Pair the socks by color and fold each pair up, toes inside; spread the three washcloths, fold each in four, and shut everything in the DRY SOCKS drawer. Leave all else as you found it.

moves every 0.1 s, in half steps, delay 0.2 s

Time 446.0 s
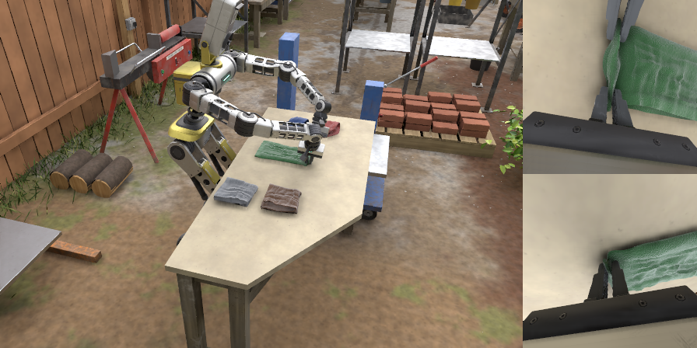C534 R558760655500591542404488525009e489695622 L564759677477590462406489531010e537688754

R498508497498500501500 L497510502503502501497
L497510502501500502497
L497510502501500502497
R498506497
R496500498 L497504502502502499497
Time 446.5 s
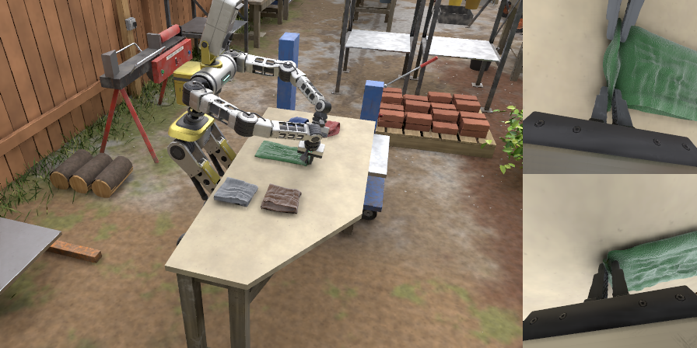C534 R558760655500591541404488525008e489695622 L564759677477590462405488530009e537688754

R494492499 L492494503
R490478499499502498500 L489482505501500497497
R485466503498502497500 L484470505
R477458505498502494500 L478462507499498496497
R472458509497502492500e469466463 L475458509498498494500e504450536
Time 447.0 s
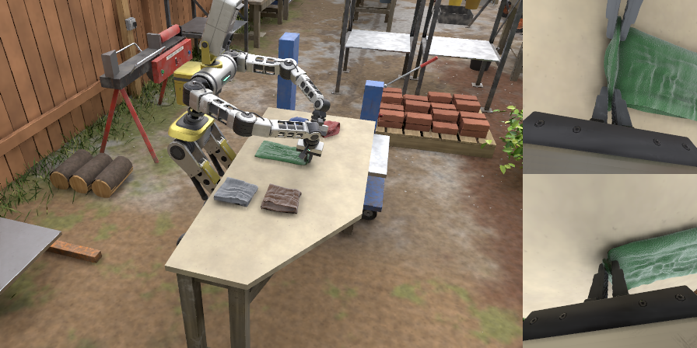C534 R557756655501591541404489526008e487693620 L562756677478590463405490531008e538686756

R463456510497502492500 L465456513497498492500
R457454511497502492500 L458454516497498492500
R452456515498502489500 L452456515496498491500
R450458516498502489500 L450460516498498489500
R448460515498502489497 L449462517498498489500e489442531
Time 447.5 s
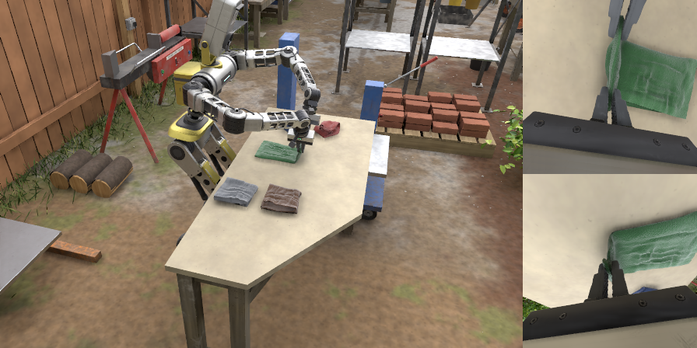C534 R548745658508592538404497528008e478685610 L553745680485590460404496529008e539674766

R443464516498502489500 L447464518495498489500e485438524
R442472517497502488500 L444474520495498489500
R442484517495502489500 L443484518497498488500
R440500518495502489500 L443500518498496487500
R440514518497502488500 L441514519497496488500e480454492
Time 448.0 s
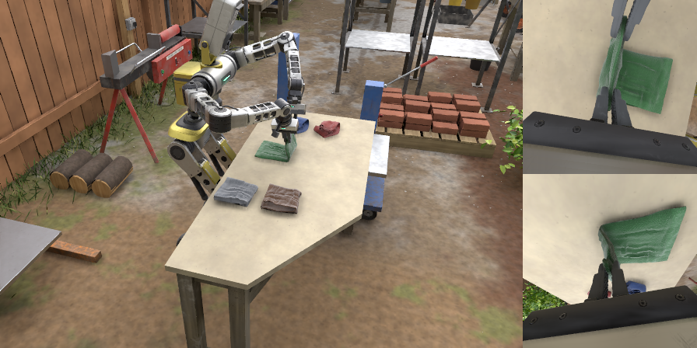C534 R533735662519592535405508530008e465680601 L538736685495590457404508527008e536658774

R440526518497502488500 L441526519497498488500e491478489
R443532516497504488500 L445532519498498489500e503506493
R448536515496502491500 L450534516498496489500e510522493
R454536513497502492500 L455534515496496491500e513530491
R459538510497502492500 L461536514497498492500e517540493
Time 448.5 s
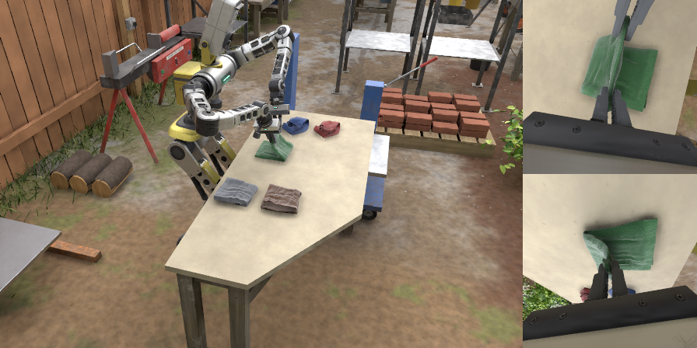C534 R517741667530590532407520532008e454681596 L523741690506589454405519524008e532650772

R462540508497502492500 L464538511497498492500e519548492
R468538509497502492500 L471536510499498491500
R474534508498502494500 L476532506497498492500
R479532504497500495500 L482528505498498494500
R483528504498500497500 L484526505499498496500
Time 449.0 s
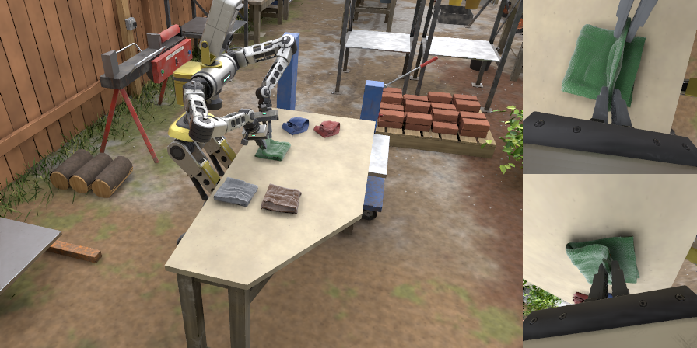C534 R507750670537588530410527533008e448686595 L513751693514587452406527522007e536661770

R488522503 L489520505
R491514501499502498500 L493514504499500498500
R497508499
hold
hold
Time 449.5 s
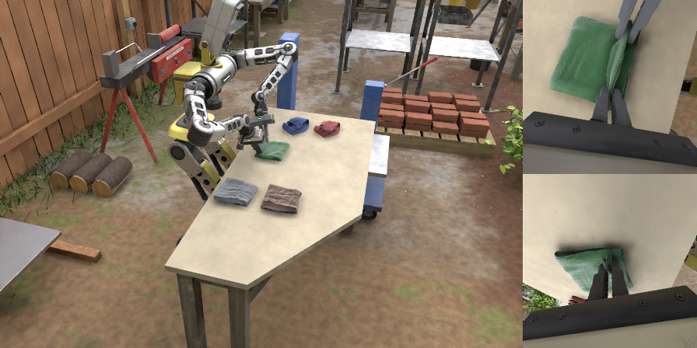C534 R503756671539587528410530533008e446690595 L510756694516586451407530521008e538669768

hold
R497500499501500502522 L498500501501500502523
R494498502501498504500 L494500502502500503500
R489498502501498504500 L491498504503500505500
R484496505502498506500 L484496505503502508500
R480498506504498509500 L480498506502502511500
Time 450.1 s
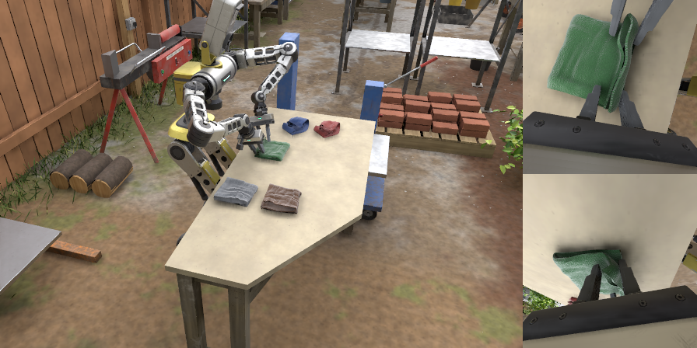C534 R502756671537588529410528532030e446690595 L509756694515586452406528521031e539669768

R478496507503498512500 L477498505503502512500
R472498509504496517500e506488501 L474498508504504514500
R469498511505496518500e504488499 L469496508505506516500
R472494509505496516500e499488498 L471494510507504517500
R474486508504496514500 L474486508505504516500
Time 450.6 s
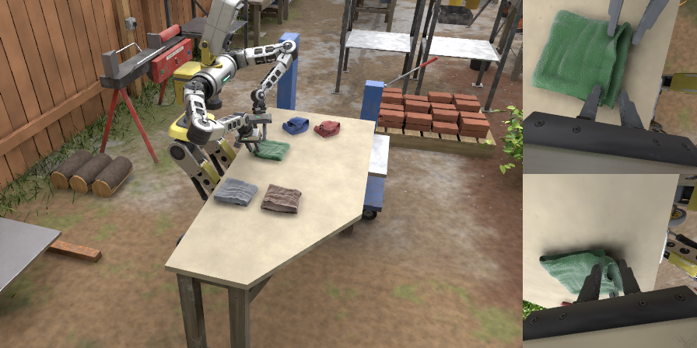C534 R496755673527591532406517531030e446689595 L503755696504589455405517525031e538667768

R480474506503498512500 L482474505503502512500
R491464504502498511500 L489464502502502511500e486450504
R502456499503498508500 L502456499
R512452497 L512454497502502503500
R517458493 L517458496
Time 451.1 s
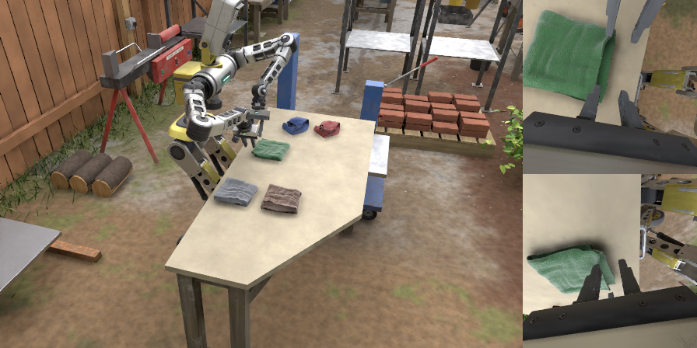C534 R491749675515592536404505529030e446685594 L498749697492590458404504528031e536659769

R517468496 L516466495
R511482498501500502500 L509482496
L503494498
hold
hold
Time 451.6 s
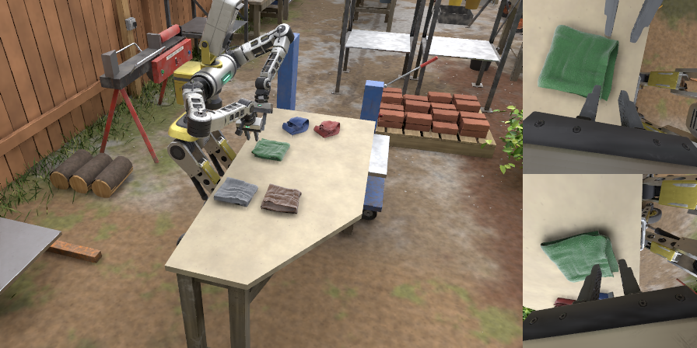C534 R495740674514592537404503529030e446681595 L501741696491591459404503528031e532648772

R504502499498502501540 L507498507501492502520
R508502497495504503500 L518494517505484504500
R512502497493508504500 L529488526508476505500
R516500499492510503500 L535486532509470503500
R519502500491510504500 L537486535510468505500
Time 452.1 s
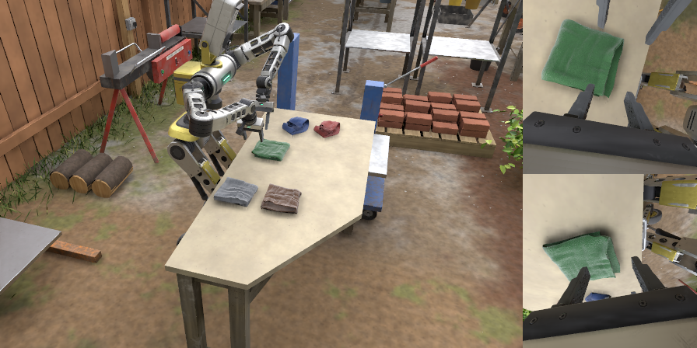C534 R496741673513593535405502531070e448681595 L504739699492591460402501521051e531648774

R518502498492510505500 L539486537510468505500e486484538
R517502501492510505500 L541488538510466505500e485486536
R517502501492512505500 L540490536510466505500
R517504501492512505500 L543492536510466505500e496506538
R517506501492510505500 L543494536510466505500e501518542
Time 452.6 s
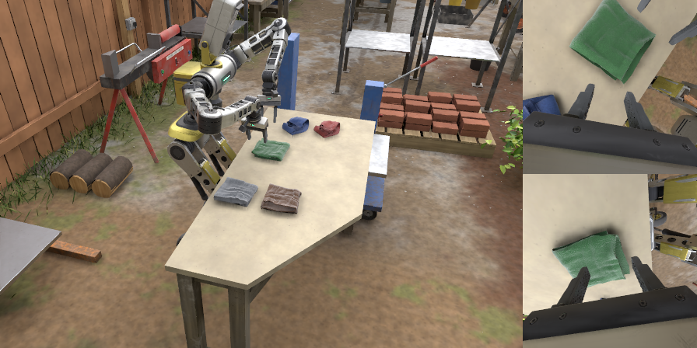C534 R500741673512596526408501540070e456679597 L514736708499595467401496490051e528644784

R517506503492510505500 L541498538510468505500e503526541
R517504503492510505500 L544500538510468505500e504526538
R517504503492510505500 L544500538510466505500e500520533
R517506503492510505500 L544502538510466505500e500520529
R516510506492510505500 L547502539510468505500e500524526
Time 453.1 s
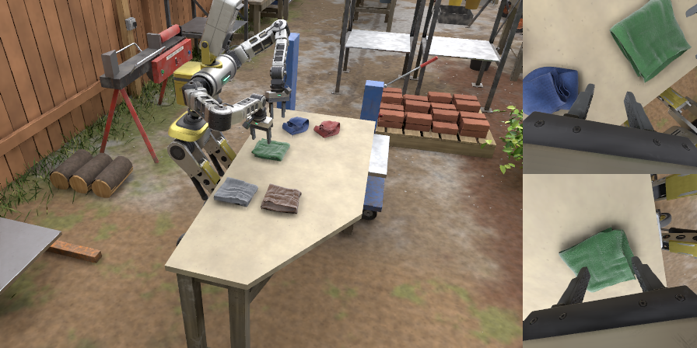C534 R505742674509598518413499549070e465678601 L526735718503597477409493460051e528649795

R517510508492510505500 L547502539510468505500
R518512510492510505500 L547502539510466505500
R517512511493510504500 L548504540510466505500e500522522
R517512511493510504500 L548504540510468505500e501526521
R518514512492510505500 L548506540510468505500
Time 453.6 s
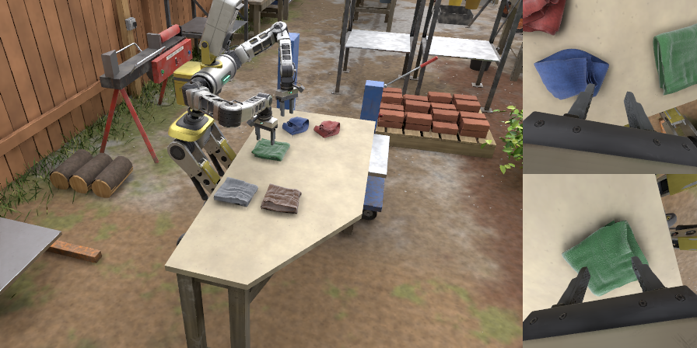C534 R510745676505599509418499557070e474677607 L538735729504599488426494433051e528653802

R519514514492510505500 L550506539510468505500e502520511
R516514513492510505500 L550506539510468505500e504524509
R513512513493508504500 L541506533509474503500
R508510509495506503500 L529504522506480501500
R505504504 L515504512503490501500
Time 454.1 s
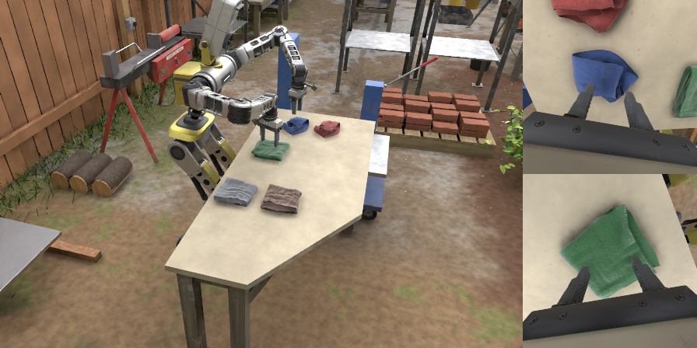C534 R514749679500600502424499564070e483678614 L551737740500600498449498414051e528660806

hold
L500500500
R500500500
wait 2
R500502500 L497516502500498500493
R500506500 L493534504500496500500
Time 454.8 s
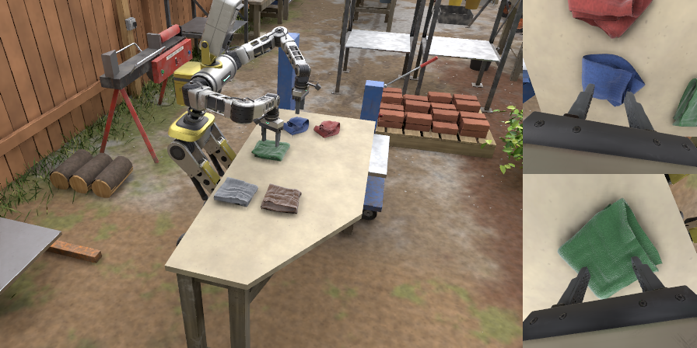C534 R515750680500600500425500566070e485678617 L554737742500600500455500411051e529660806

R500512500 L493550507500496500493e508532505
R500516500 L492558505500496500500e509540506
R500520500 L493558504500496500500
R500524500 L496550501
R500524500 L498540501
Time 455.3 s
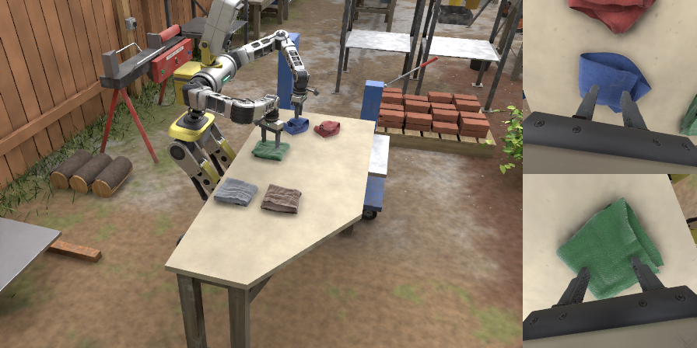C534 R515752680499600500425500566070e486680617 L552747743500600500458500409037e530666807

R500522500 L500532500
R500518500 L500524500500500500497
R500514500e502500503 L500518500
R500510500 L500512500
R500508500
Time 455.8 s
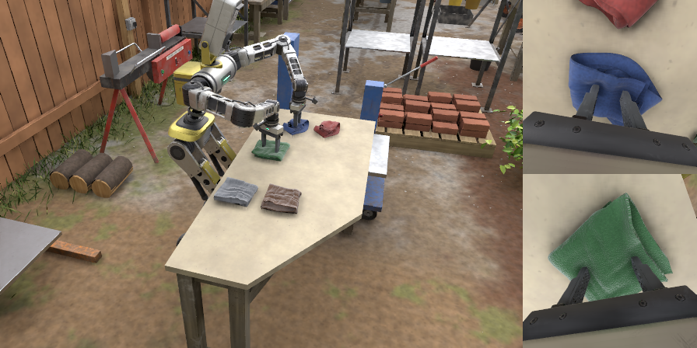C534 R515758680500600500425500566070e486683617 L552757743500600500458500409034e532671805

hold
hold
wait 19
L498506501
R500506500500496500500 L497506502500506500500
R500506500500490500500 L492506503500512500500
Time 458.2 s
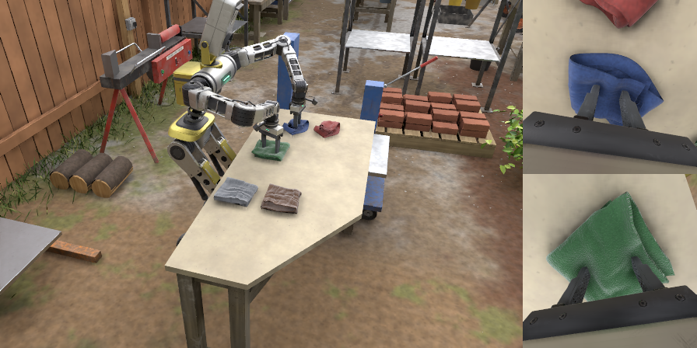C534 R515758680500600500425500566070e486682617 L552758743500600500458500409035e532672805

R498506501500482500500 L485504503498518501500
R497506499500476500500 L481504503499524503500
R496506501500472500500 L481506503501528502500e495516515
R496506501500472500500 L482506505501530502500
R496506501500472500500 L482504505501528502500
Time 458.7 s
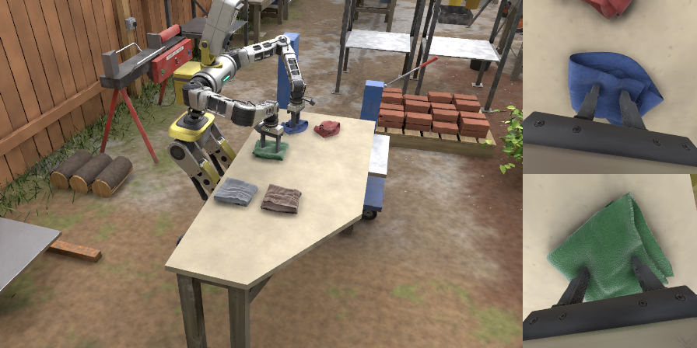C534 R515758680500600500416500555070e486682618 L549758744500600500445500416034e531672806

R496506501499472503500 L482504505501528502500
R496506501499472503500 L483506504501528502500
R496506501500472500500 L486506504499528503500
R494506502500472500500 L486506504499528503500
R494506502500472500500 L485506503501528502500
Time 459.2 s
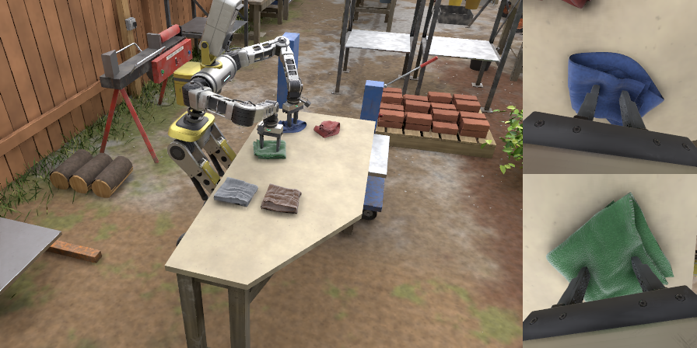C534 R514758681500600500405500532070e487682618 L545758744501600500426500433034e531674808

R494506502498472501500 L485506503501530502500
R494506502498472501500 L488504503501530502500
R492506503501472502500 L489504505501528502500e500496500
R492506503501472502500 L488506503498528501500e498496501
R492508503500472500500 L487506502498528501500
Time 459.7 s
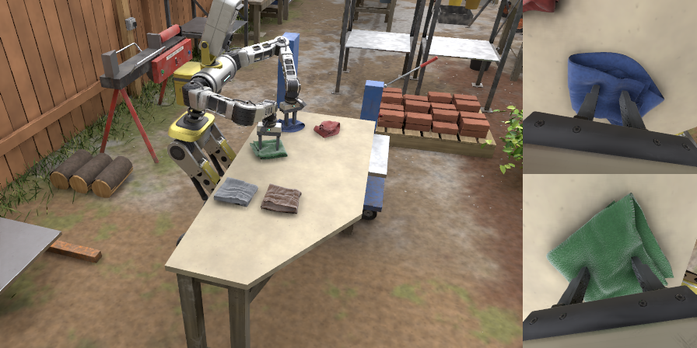C534 R513758681500600500400500508070e487682618 L543758745500600500411500455034e530674810

R493506504500472500500 L488504503501528502500
R492506503499472503500 L489504502501528502500
R492506503499472503500 L489506502501528502500
R492506503500472500500 L488506503501530502500
R492506503500472500500e503494505 L488504503501530502500
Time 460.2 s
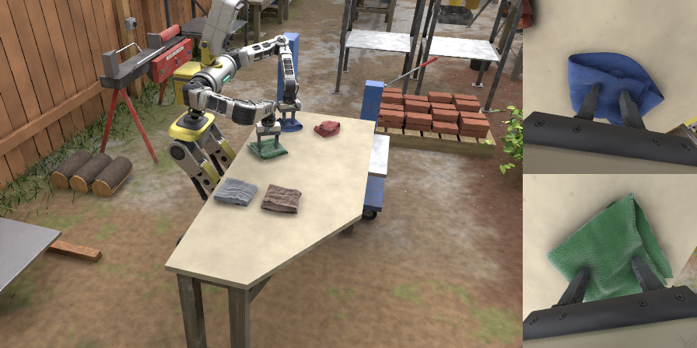C534 R512758682500600500401500484070e487681618 L540758745501600500402501478034e530673810

R492506503500472500500 L489504502499528503500
R492506503501472502500 L489504502499528503500
R491506504499472503500 L489504502501528502500
R491506504498472501500 L489504502501528502500
R491506504500472500500 L491506504501528502500
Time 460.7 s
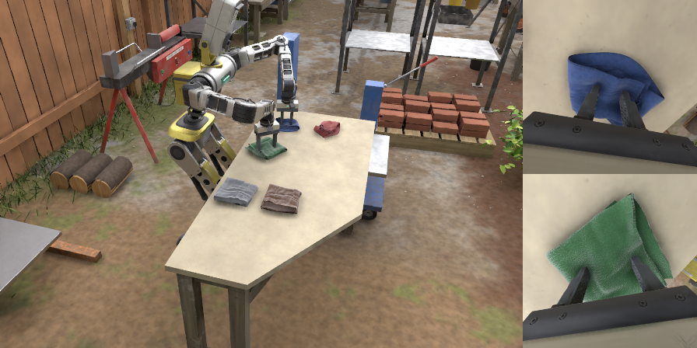C534 R510758683500600500408500460070e487680619 L538758746500600500400500504034e529673811

R491506504501472502500 L491506504500530500500
R491506504499472503500 L488504503501530502500e500496500
R491506504498472501500 L488504503501528502500e501494497
R491506504500472500500 L491504504501528502500
R491506504501472502500 L492504503501528502500
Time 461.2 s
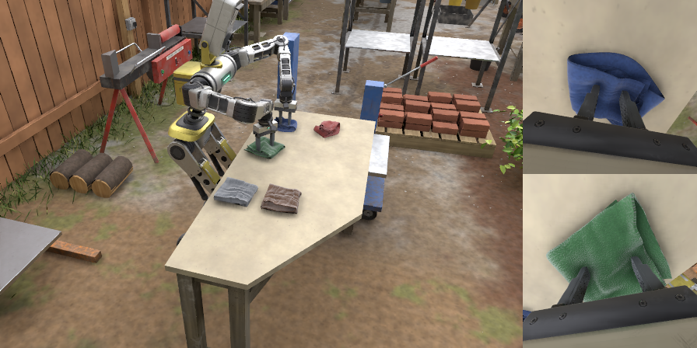C534 R509758684500600500421500439070e488680619 L536758746500600500404500529034e529673811

R491506504501474502500 L489506502499528503500e497510507
R491506504500474500500 L489506502499528503500e497520509
R492506503498478501500 L492504503501524502500e498516508
R494506502499482503500 L494504502500518500500
hold
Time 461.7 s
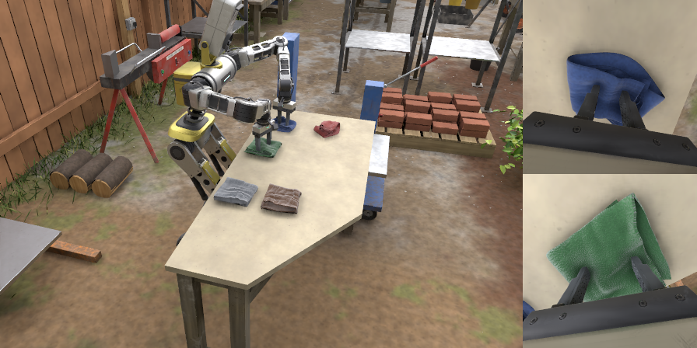C534 R507758686501600500437500422070e488679620 L534758746500600500414500552034e528674812

hold
hold
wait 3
R497488499 L497482502
R497470499 L497458502
R498460501 L498444501
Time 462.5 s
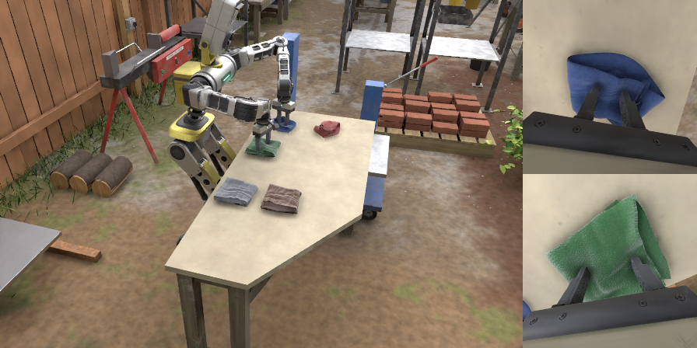C534 R506758686500600500442500419070e489679620 L533758746500600499417501556034e528675813

R500458500 L500446500
R500474500 L500468500
R500490500 L500490500
hold
hold
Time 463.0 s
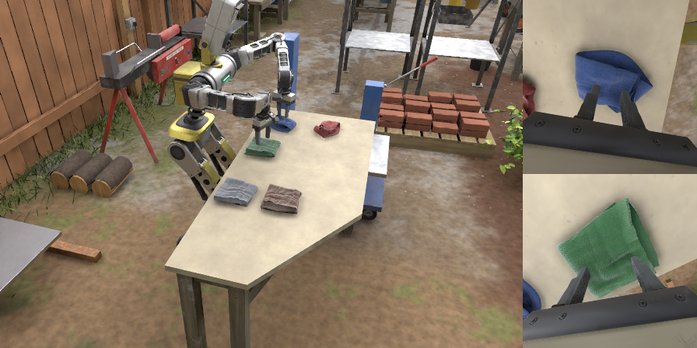C534 R506750686500600500442500419070e487674619 L533747747500600499417500556034e526671816

R502492482500502500500 L509492499500500500540
R505484461500504500500 L518484495500498500540
R510474439500506500500 L531478492500496500540
R512472423500508500500e441480450 L538476492500496500536
R512480413500510500500 L542480491501496502500
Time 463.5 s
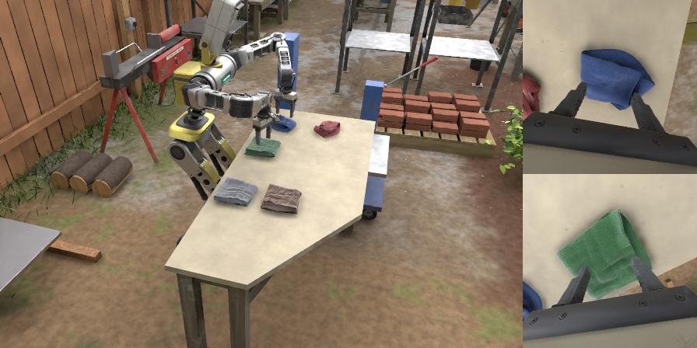C534 R507747680500600500440500420070e484673616 L536744746500600500417500556085e526670815

R513492410500510500500 L547486491500496500500e508484480
R516498408500510500500 L550492489500496500500e510490479
R518500407499510498500 L552494488502494499500e514498477
R517500405497510499500 L553496489502494499500e514498477
R519502404498508501500 L556496487499496498500
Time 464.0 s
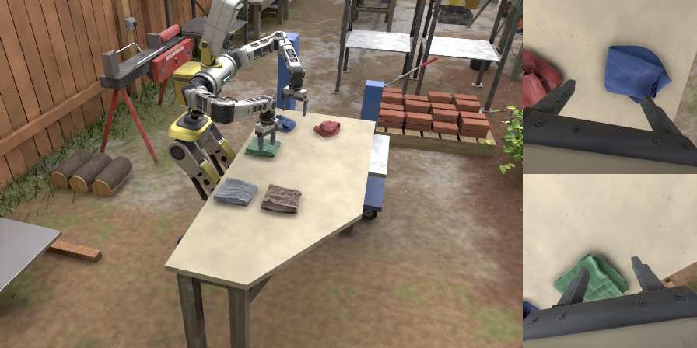C534 R511743657500600501433500425070e467672603 L548740744499600500415500552110e528667811

R519502404500508500500 L557496489500496500500
R519502404500510500500 L556496487500496500500
R520502403500510500500 L556498487500496500500
R520502406500510500500 L556498487499494498500
R519502409498510501500 L554498488
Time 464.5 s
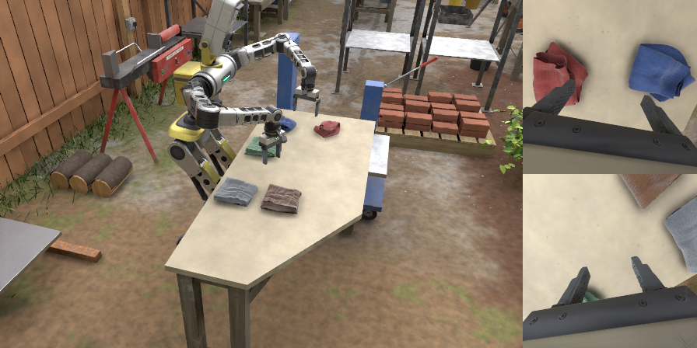C534 R516744631500600500427500431070e454674597 L563739740499600500413499549110e532668804

R517502410497508499500e492496498 L552498488500496500500
R518502414499508498500 L548500490500494500500
R517502417499510498500 L544500490e510498467
R515506421500510500500 L541500493502496499500e508498468
R513510422500508500500 L538500492501496497500
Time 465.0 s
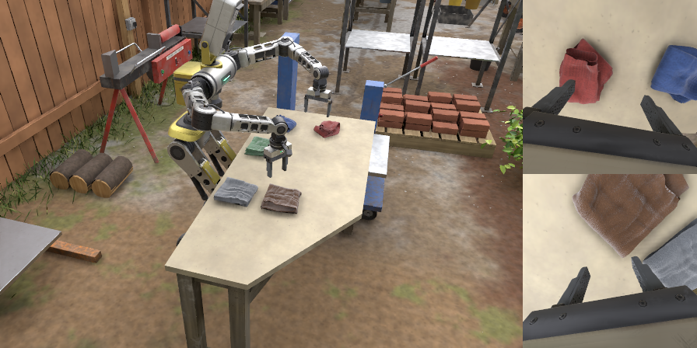C534 R521744607500600500422500438070e451675596 L577739737499600500410499544110e535670795

R515516424500506500500 L534504494500496500500
R514524426497504499500 L533506495500496500500
R511530440497506499500 L527508494500496500500
R505534461 L521508496499496498500
R502538482500502500500 L516510499
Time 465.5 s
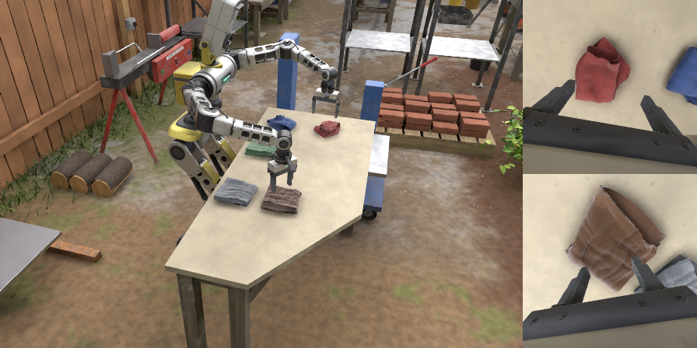C534 R524749586500600500418500443070e454678597 L586739735499600500409499541110e538671788

R501540494 L512510500
R502532499 L507508500
R500522500 L503506501
R500512500 L503504501
R500508500 L502504499
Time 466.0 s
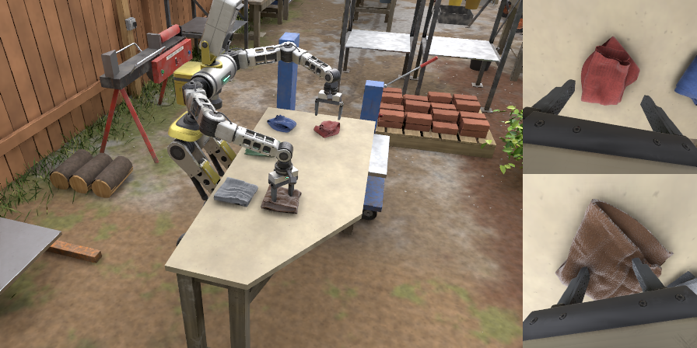C534 R525758582500600500417500444070e458682598 L590742735500600500408500540110e539674784

R500508500
L500500500
hold
hold
R504506514
R510506529
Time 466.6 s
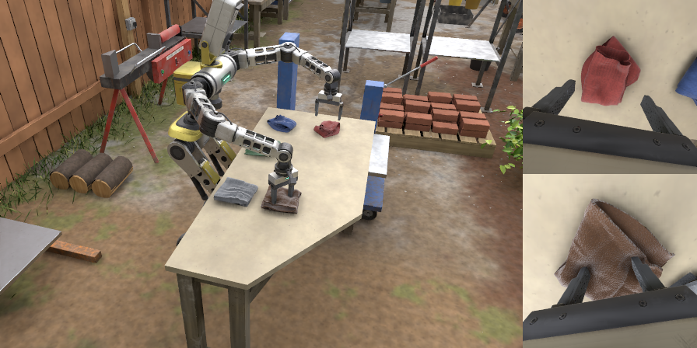C534 R525758582500600500417500444070e458683598 L590742735500600500408500540110e539674784

R516506547
R521506561
R521506568
R519506569
R519506569e521494510
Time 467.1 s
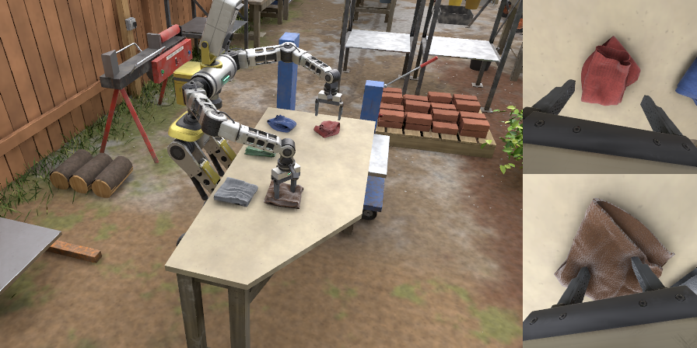C534 R529758592500600499417500444070e460682599 L590742735500600500408500540110e539674784

R518506572e525490512
R517506573
R515506571
R511506567
R502506565
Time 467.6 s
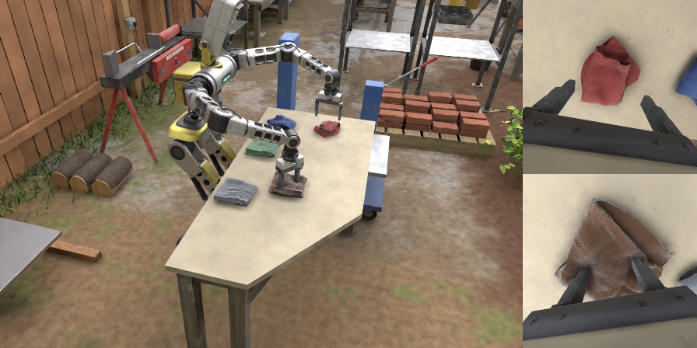C534 R533758610500600499417500444070e465680601 L590742735500600500408500540110e539674784

R483506566
R465506564
R450506552
R443506537
R437508527501502502500
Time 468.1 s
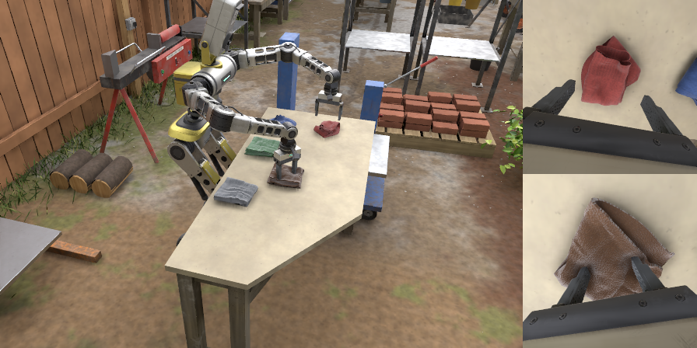C534 R530758626501600499417500444070e467679602 L590742735500600500408500540110e539674784

R432506523
R428506521
R427506519e457496485
R428506521
R430506522
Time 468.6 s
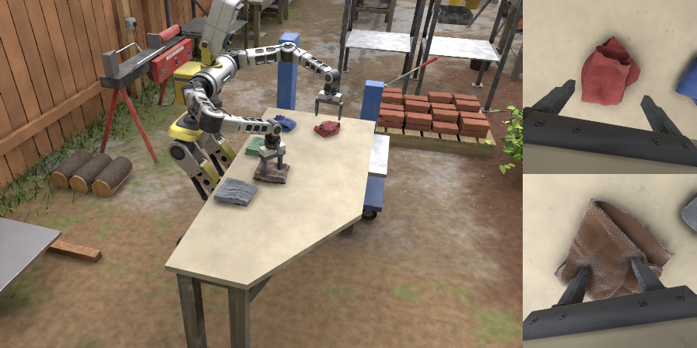C534 R514758633501600500417501445070e457679598 L590742735500600500408500540110e539674784

R429506520
R431506519
R443506516
R457506511
R476506506
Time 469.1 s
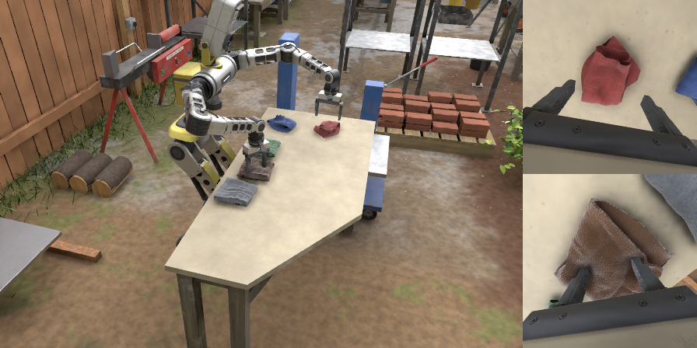C534 R497758638501600500417501445070e445679594 L590742735500600500408500540110e539674784

R488506503
hold
hold
R494490502 L503512501
R494474502 L506526501
R497456499 L507540503e503514491
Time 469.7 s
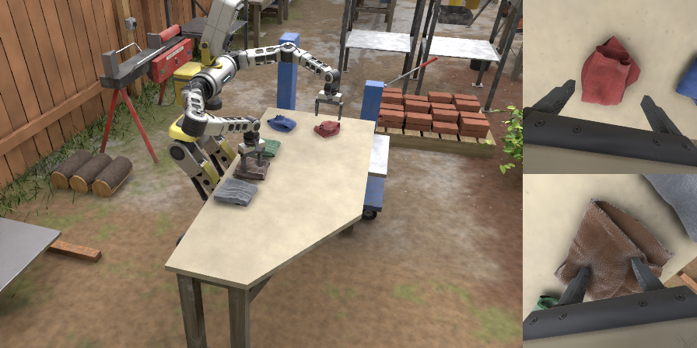C534 R494758639501600500417500445070e442680594 L590742735500600500408500540110e539674784

R500444500 L507546503
R508444505500502500500 L504546502
R512454507500504500500 L501542502
R515460509500506500500 L501536502
R518466510500506500500 L500532500
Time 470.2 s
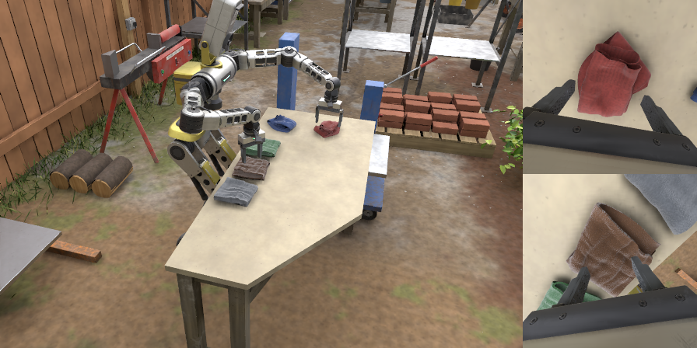C534 R494746639500600500416500446070e440677594 L591753736500600500408500540110e539679782

R518474510500506500500 L500526500
R517478508500506500500e517482503 L500522500
R512486507500506500500 L500514500
R509492506500506500500 L500508500
hold
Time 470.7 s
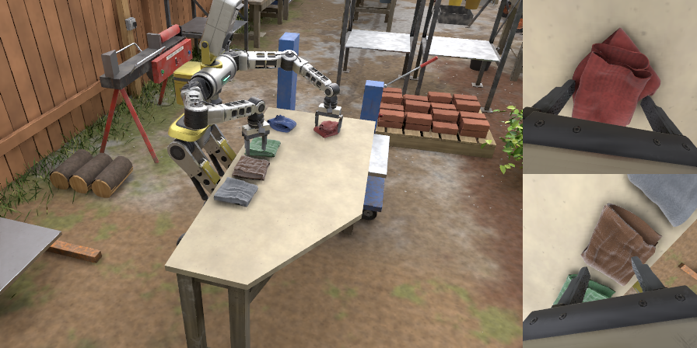C534 R498738642500600500413500450070e444673595 L591761736500600500408500540110e540684781

L500502500
R502500499
hold
R500500500 L500502500501500502497
hold
L500502500500500500497
